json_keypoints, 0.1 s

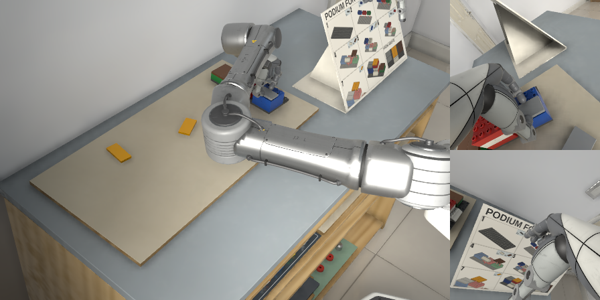R 610 -177 299, 0 0 -100, 100 0 0, 104, tips 9 -10 133, 25 112 135, 7 113 135, -11 113 131. L 682 125 68, -8 -6 -99, -30 95 -3, 13, tips 16 -30 122, 18 -70 124, 7 -48 68, -11 -47 60. Base. Camera -295 985 979, 60 -45 -66, -54 -84 9
{"right": {"points": [610.0, -177.2, 419.2, 547.9, -177.2, 299.3, 671.6, -177.2, 299.0], "thumb": [8.8, -10.0, 133.1], "index": [24.9, 112.2, 134.9], "middle": [6.5, 112.7, 135.3], "ring": [-11.4, 113.1, 131.3]}, "left": {"points": [692.1, 132.0, 187.1, 676.9, 141.1, 67.2, 687.0, 109.2, 68.2], "thumb": [16.2, -29.7, 122.2], "index": [17.8, -70.4, 123.7], "middle": [6.9, -48.3, 67.9], "ring": [-10.9, -46.8, 60.3]}, "base": [0.0, 0.0, 0.000]}

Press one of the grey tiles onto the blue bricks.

{"right": {"points": [610.2, -177.0, 419.1, 548.0, -177.2, 299.2, 671.7, -177.2, 299.0]}, "left": {"points": [690.1, 131.7, 186.1, 677.3, 135.0, 66.4, 683.4, 115.9, 66.9], "thumb": [15.2, -38.5, 119.3], "index": [19.0, -61.4, 120.0], "middle": [6.9, -48.1, 68.0]}, "base": [-0.1, 0.0, 0.000]}
